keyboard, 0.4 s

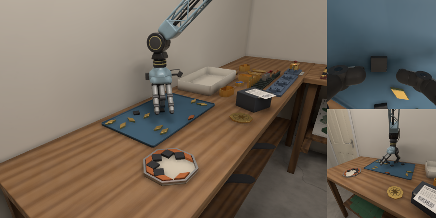R -18 408 966, 1 100 -8, 12 -8 -99, 44, tips 0 -35 158, 30 125 157, 0 32 161, -30 125 157. Camera 445, -1 41 91, 100 2 0

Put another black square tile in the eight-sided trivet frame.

> d1 f9 w1 q1 x8 thumb 0 3 0 middle 0 -6 0
